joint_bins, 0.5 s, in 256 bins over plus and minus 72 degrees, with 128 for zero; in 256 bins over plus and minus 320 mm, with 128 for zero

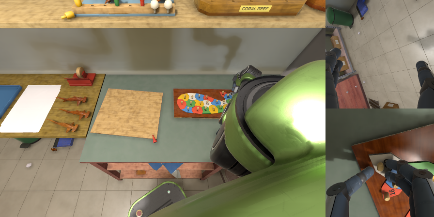R joints 64 38 54 17 -55 153, 398 -810 41, -1 0 -100, -74 67 1, 19, tips 0 -19 146, 12 19 147, -12 16 146. L joints 85 -12 113 0 -108 -64, 189 525 3, 59 14 -80, -72 -36 -60, 126, tips 0 75 145, 12 -74 147, -12 -74 147. Torso joints 625. Base. Head -32 56. Camera 92 -40 819, 47 -29 -83, -53 -85 0

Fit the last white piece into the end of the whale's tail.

128 128 139 126 119 132 54 128 128 128 128 128 128 128 128 128 128 128 128 128 128 128 255 128 128 128 128 128 128 128 128 128 128 128 128 128 128 128
